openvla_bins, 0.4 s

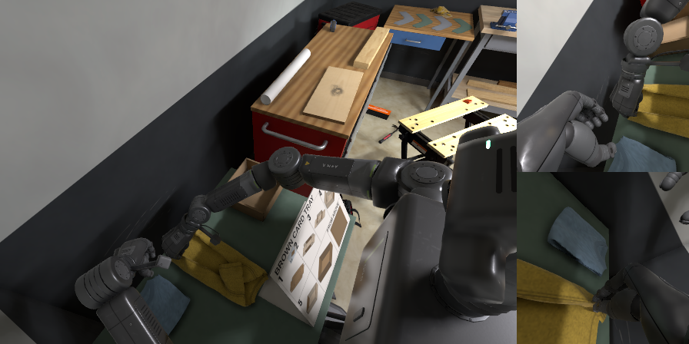R -280 289 869, -19 57 80, -70 49 -51, 0, tips 17 42 126, 23 52 126, 8 49 127, -13 47 122, -28 49 110. L -299 254 681, 2 65 76, 28 73 -63, 35, tips 15 -22 125, 21 -72 125, 4 -72 125, -12 -73 122, -28 -75 109. Base. Camera 1689, -2 -65 -76

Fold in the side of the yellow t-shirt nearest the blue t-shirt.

128 127 127 128 128 128 0 128 128 128 128 128 128 128 128 128 128 128 128 128 128 128 128 128 128 128 128 128 93 128 128 128 128 128 128 128 128 128 128 128 128 128 128 128 128 128 128
